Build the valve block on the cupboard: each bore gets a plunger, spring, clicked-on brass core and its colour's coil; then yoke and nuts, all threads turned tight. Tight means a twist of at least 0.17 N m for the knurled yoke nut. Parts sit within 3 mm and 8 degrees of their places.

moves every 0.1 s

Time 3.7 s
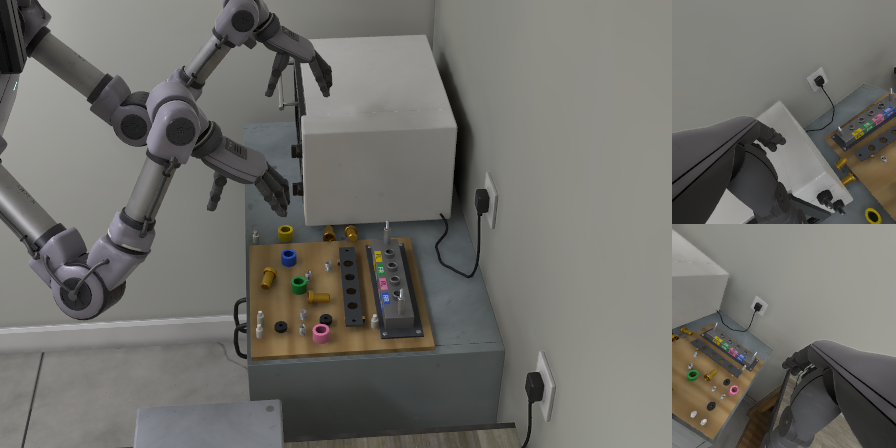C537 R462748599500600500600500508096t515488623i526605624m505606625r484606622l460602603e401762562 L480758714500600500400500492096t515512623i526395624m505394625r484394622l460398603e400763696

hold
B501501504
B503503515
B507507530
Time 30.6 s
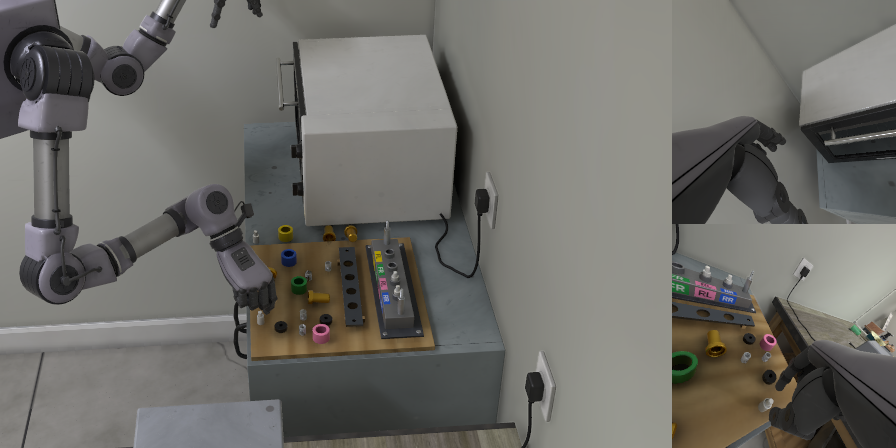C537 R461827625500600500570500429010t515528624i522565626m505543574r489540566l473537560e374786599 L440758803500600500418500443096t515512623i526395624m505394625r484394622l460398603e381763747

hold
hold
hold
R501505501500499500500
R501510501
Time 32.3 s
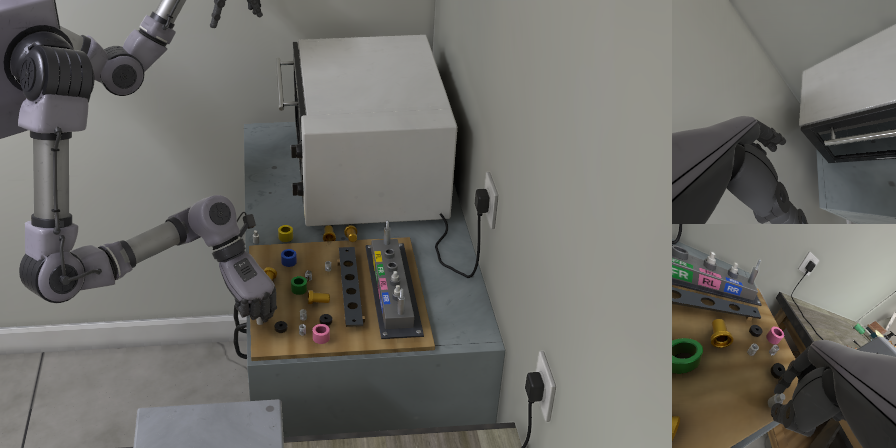C537 R462834625499600500571501429001t514533624i521557625m505543572r489540563l473537557e373787601 L440758803500600500418500443096t515512623i526395624m505394625r484394622l460398603e381763747

R510485505m500500497r500500497l500500498
R522483510m500500497l500500498
R535484516t502508498m500500497r500500497l500500498
R546486521m500500497r500501497l500500498
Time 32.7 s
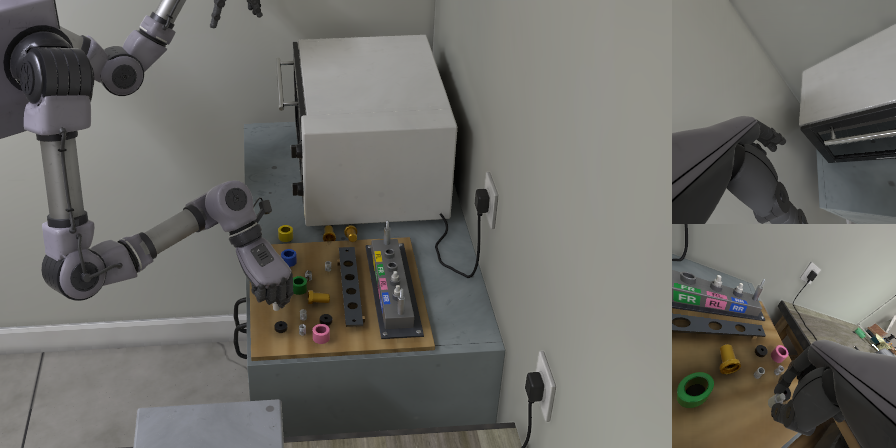C537 R472827630499600500571500429001t514534624i521557625m505543568r489541560l473537555e382789605 L440758803500600500418500443096t515512623i526395624m505394625r484394622l460398603e381763747

R551488524
R552489525m500500497r500501498l500501498
R552489525
R554489525500500499500m500501498r500501498l500501498
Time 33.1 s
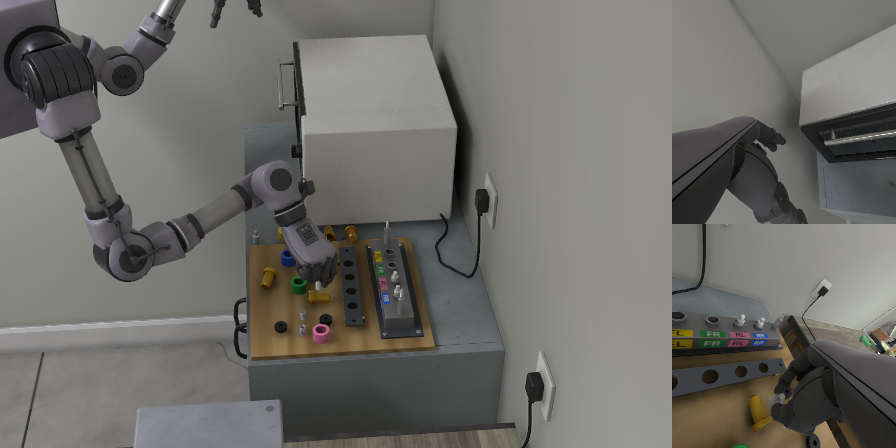C537 R491823639499600500571501429001t514534624i521557625m505543565r488542557l473538553e401790620 L440758803500600500418500443096t515512623i526395624m505394625r484394622l460398603e381763747

R553490525
R552490525
R552491525m500501499l500501499
R550493523
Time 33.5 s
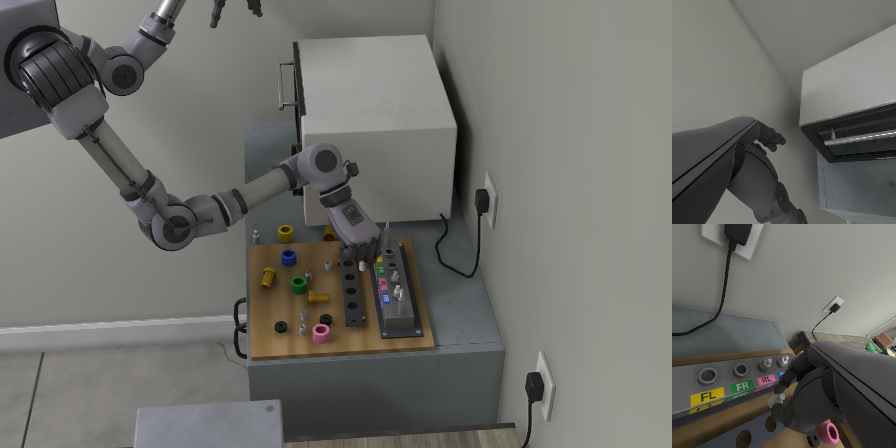C537 R513819649499600500571501429002t515534624i521557625m505544564r488542556l473539551e420785636 L440758803500600500418500443096t515512623i526395624m505394625r484394622l460398603e381763747

R543497520
R531504515
R522508511
R510508505
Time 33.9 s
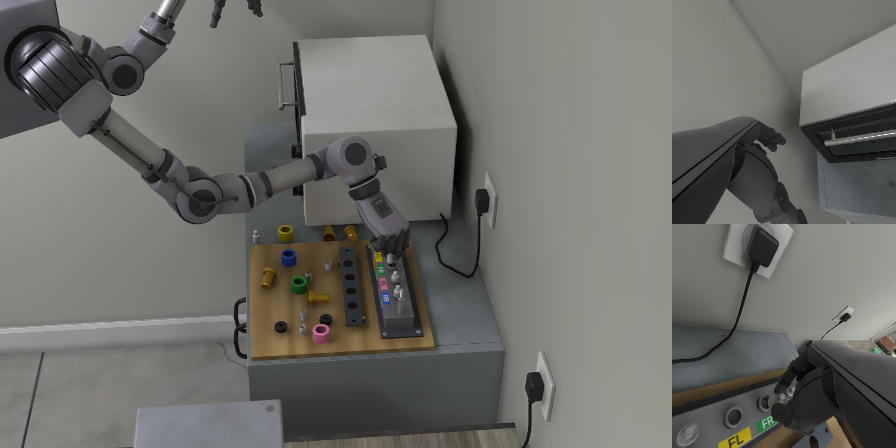C537 R527820656499600500571501429002t515534624i521557625m505545563r488542556l472539551e432777647 L440758803500600500418500443096t515512623i526395624m505394625r484394622l460398603e381763747

hold
hold
hold
R500501500
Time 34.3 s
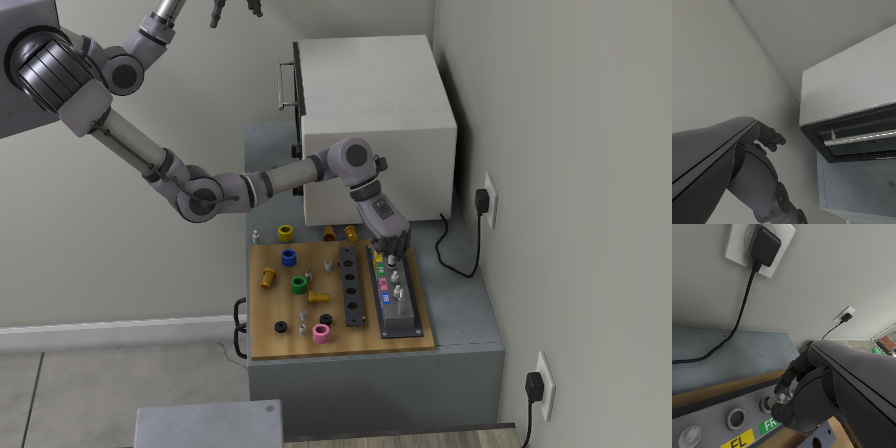C537 R528820656500600500571500429002t515534624i521557625m505545563r488542556l472539551e432777648 L440758803500600500418500443096t515512623i526395624m505394625r484394622l460398603e381763747

R501502501500500501500
R501503501
R501504501
R500505500
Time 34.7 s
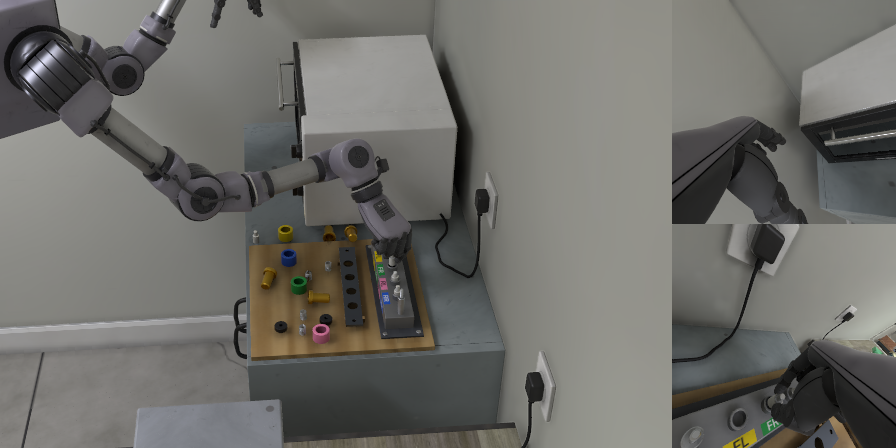C537 R528822656499600500571501429002t515534624i521557625m505545563r488542556l472539551e433776648 L440758803500600500418500443096t515512623i526395624m505394625r484394622l460398603e381763747

R500506500
R501505500
R500506500
R500504500
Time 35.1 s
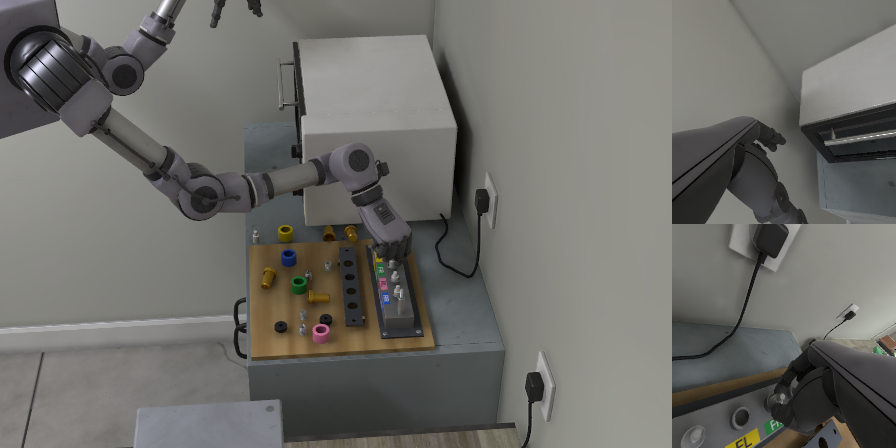C537 R528824656499600500571501429002t515534624i521557625m505545563r488542556l472539551e433776649 L440758803500600500418500443096t515512623i526395624m505394625r484394622l460398603e381763747

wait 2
R500500500
hold
R500501500t501504499i500496499
R500502500t501500500i500499500
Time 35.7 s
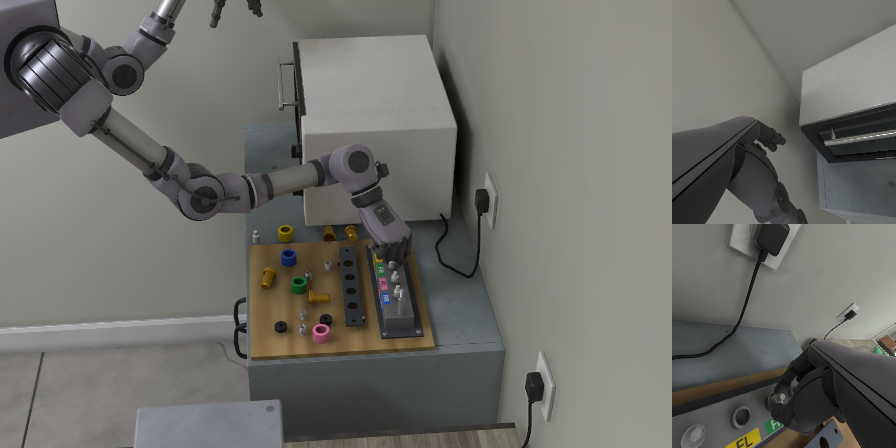C537 R528825656499600500571501429003t515534624i521558625m505545563r488542556l472539551e433776649 L440758803500600500418500443096t515512623i526395624m505394625r484394622l460398603e381763747

Rt500499500i500501500
Rt500499500
Rt500499500i500501500
Rt500499500i500501500
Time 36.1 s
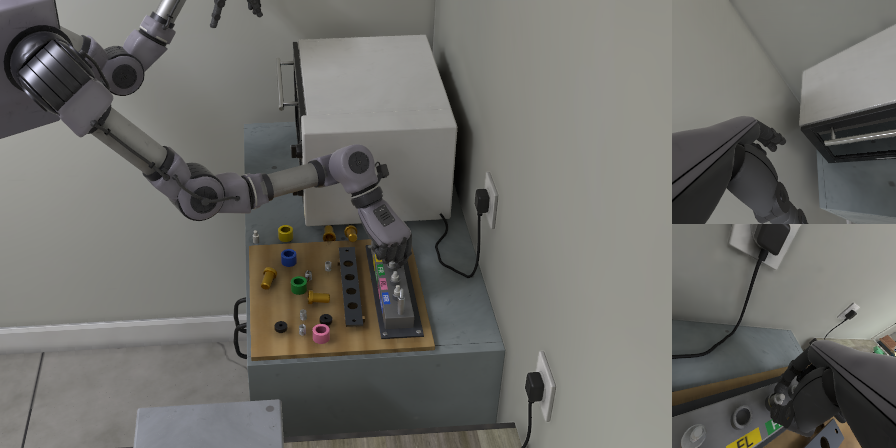C537 R528825656499600500571501429005t515532624i521559625m505545563r488542556l472539551e432776649 L440758803500600500418500443096t515512623i526395624m505394625r484394622l460398603e381763747

Rt500499500i500502500
R500495500t500498500i500503500
R500486500
R493480503500498500500t500498500i500503500m500499504r500499504l500499503
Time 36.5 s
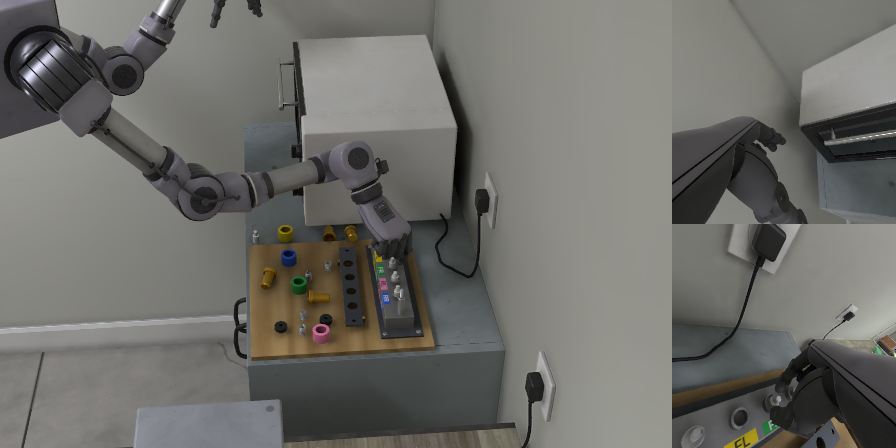C537 R528821657499600500571501429008t515530624i522562625m505545563r488542556l472539551e433776648 L440758803500600500418500443096t515512623i526395624m505394625r484394622l460398603e381763747

R481482509500494500500m500500506r500499505l500498505
R471490515501489500500i500502500m500500506r500499506l501498505
R468498516503485499500m500500506r500499505l500499505
R470503515503482499500m500499505r500499505l500500504
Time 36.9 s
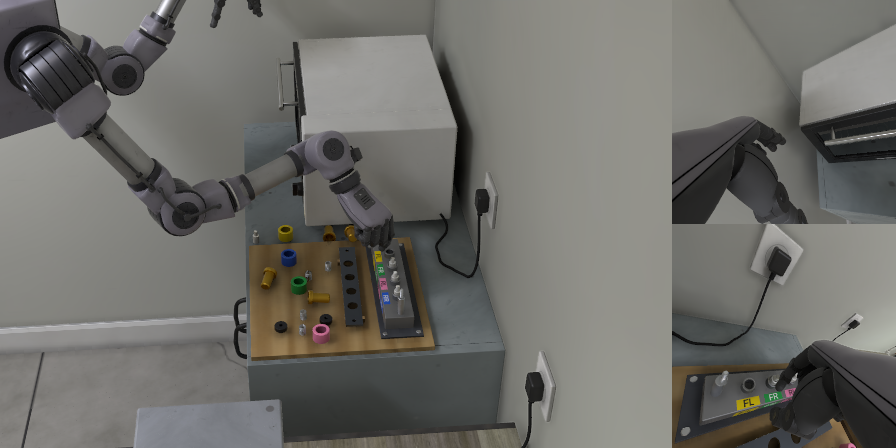C537 R517818662500600502582501442010t514529624i522564625m505544571r489541563l473537557e423783645 L440758803500600500418500443096t515512623i526395624m505394625r484394622l460398603e381763747

R472505514503481499500i500501500m500499504
R474504514504481499500
R473505513504480500500t501499500m500500501
R473505513504480500500
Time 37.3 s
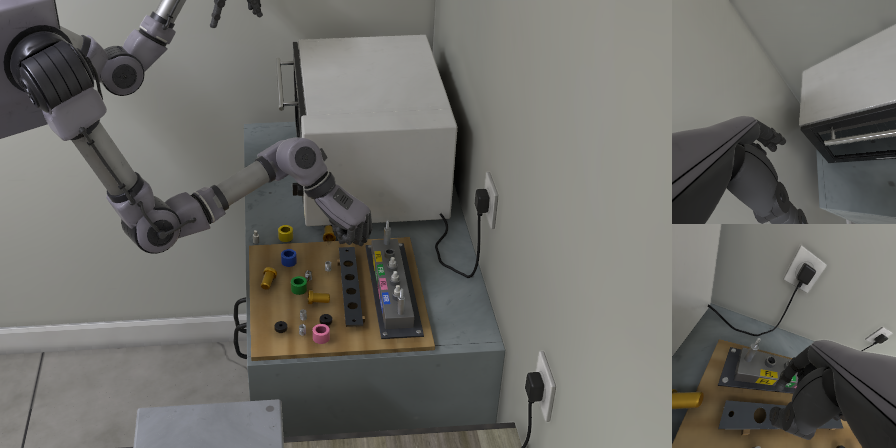C537 R506820668500600507594502467010t515529624i522565625m505544574r489540566l473538559e411789640 L440758803500600500418500443096t515512623i526395624m505394625r484394622l460398603e381763747

R473505514504480500500
R474505514504481500500
R474505514503481501500
R474504514503481501500
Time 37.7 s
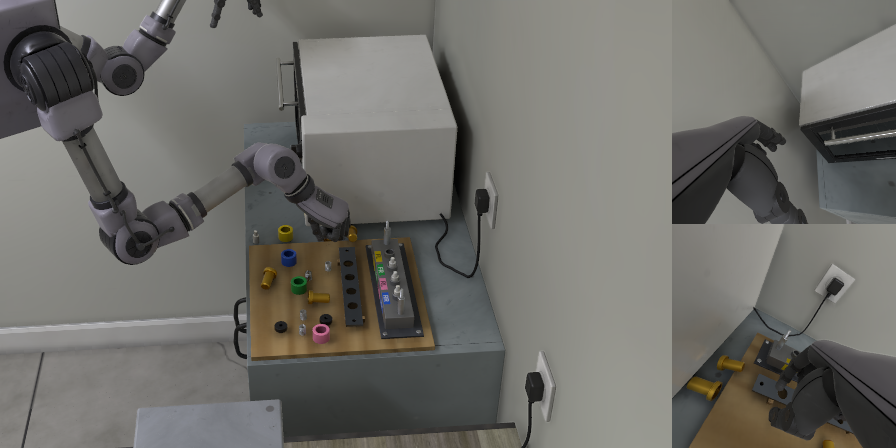C537 R495822674497599511600504494011t515528624i522565625m505544574r489540566l473538559e401792636 L440758803500600500418500443096t515512623i526395624m505394625r484394622l460398603e381763747

R474504514504481501500
R474505513504480501500
R474505514504480501500
R474505514504481502500
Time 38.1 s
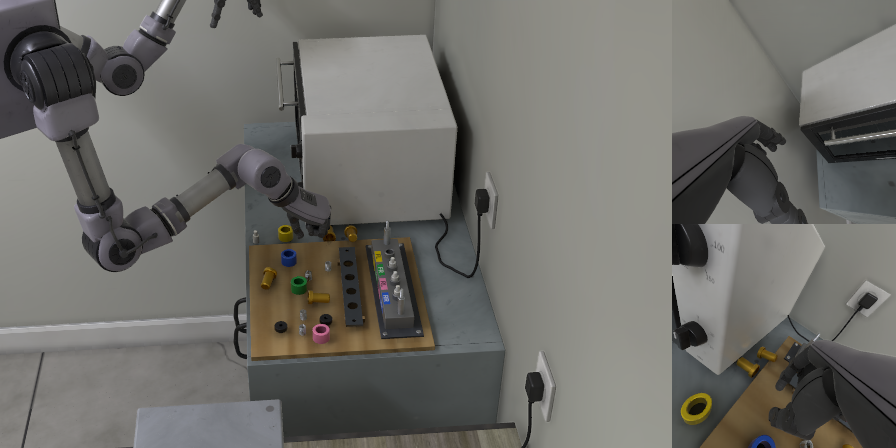C537 R484823680493599514598504522011t515528624i522565625m505544574r489540566l473538559e394793632 L440758803500600500418500443096t515512623i526395624m505394625r484394622l460398603e381763747

R474505515503481502500
R474505514503480502500
R474504515503480502500
R474504514503481503500
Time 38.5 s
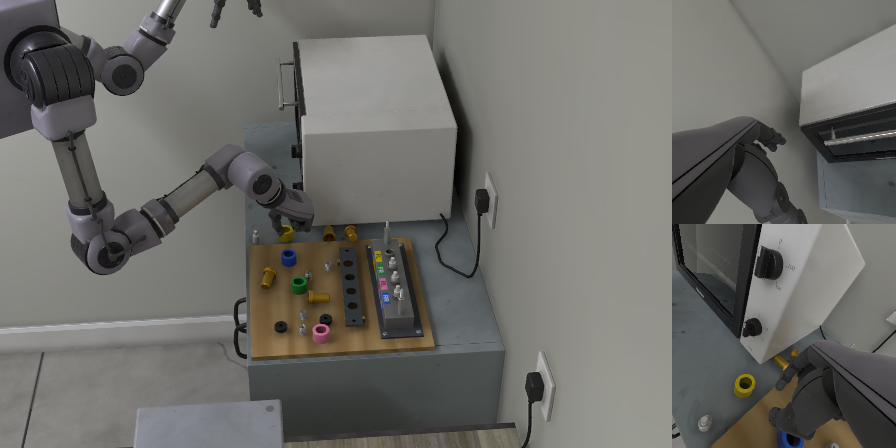C537 R474825685487598515589505545011t515528624i522565625m505544574r489540566l473538559e388794630 L440758803500600500418500443096t515512623i526395624m505394625r484394622l460398603e381763747

R474504515503481503500
R472506516503482503500
R470506517502484503500
R472507516501488502500
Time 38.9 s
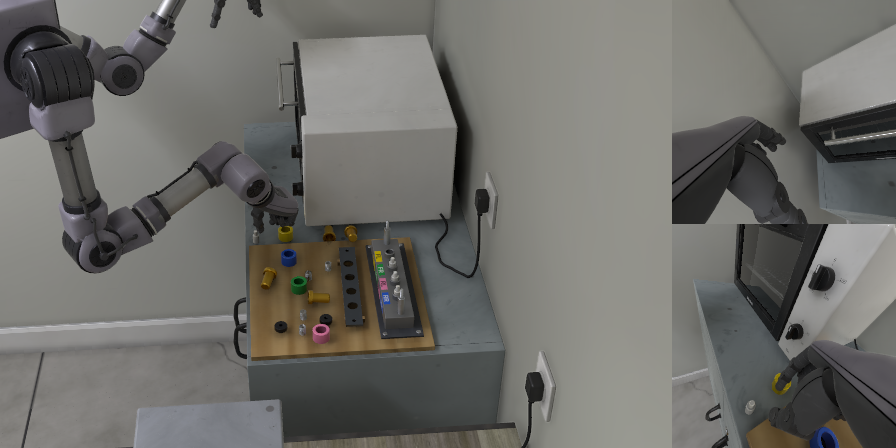C537 R461828693479597514573506568011t515528624i522565625m505544574r489540566l473538559e384794632 L440758803500600500418500443096t515512623i526395624m505394625r484394622l460398603e381763747

R477509513501493501500
R486509507501497501500
R493506503
hold
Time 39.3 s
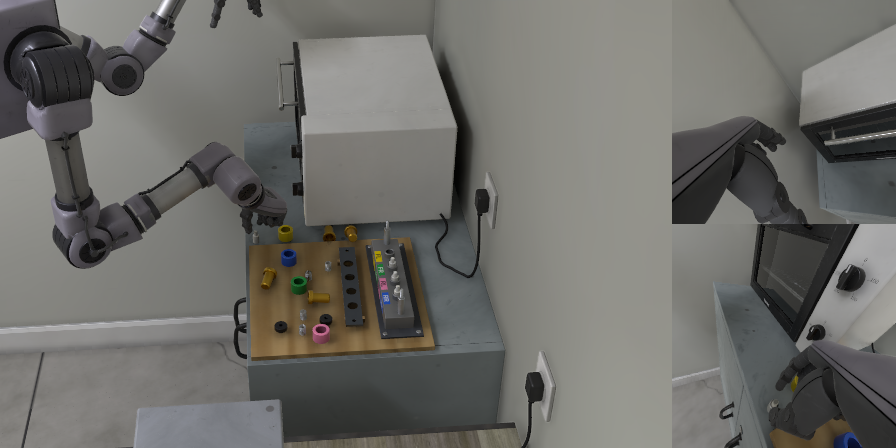C537 R456830695478597514570506571011t515528624i522565625m505544574r489540566l473538559e379794636 L440758803500600500418500443096t515512623i526395624m505394625r484394622l460398603e381763747

hold
hold
R501504500
R501509500499500500500
R501513500
